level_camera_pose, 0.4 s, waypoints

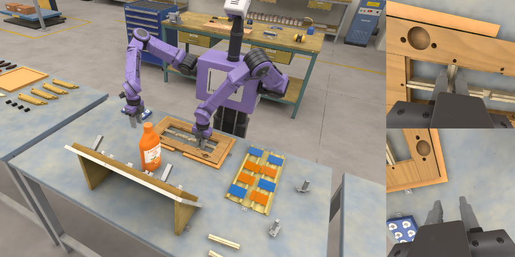R -263 757 1011, 0 100 0, -46 0 -89, 35. L 74 848 953, -1 100 -1, -89 0 46, 15. Base. Camera 865, 2 61 79, 100 -4 0
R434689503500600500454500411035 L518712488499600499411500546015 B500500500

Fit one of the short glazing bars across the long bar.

L518712488499600498411500546034
